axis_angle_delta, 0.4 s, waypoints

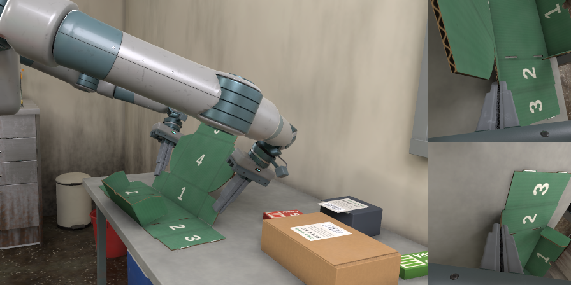R 595 -184 51, -41 39 -82, -89 1 45, 2. L 607 200 51, -44 -36 -82, -89 5 46, 2. Base. Camera -39 -1078 434, 55 81 -19, 83 -55 4

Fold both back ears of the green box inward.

right position: -0.9 0.1 0.1; rotation: -0.50 -0.33 -0.80 7.5; gripper: 0.0
left position: -0.9 -0.1 0.1; rotation: 0.46 -0.38 0.81 7.5; gripper: 0.0
base: 0.0 0.0 0.0
